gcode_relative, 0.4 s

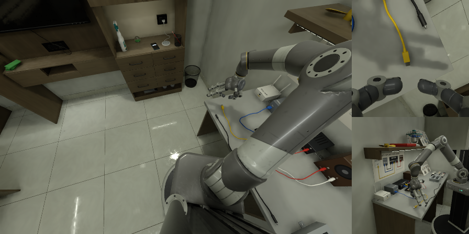R 602 -83 109, 0 3 -100, 9 100 3, 22, tips 0 -24 158, 30 125 157, 0 21 160, -30 124 157. Base. Camera 7 168 741, 51 9 -86, 18 -98 0

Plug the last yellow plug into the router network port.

G91 G1 X-23.4 Y-6.4 Z-25.6 A0.0 B0.1 C9.6 S22.6
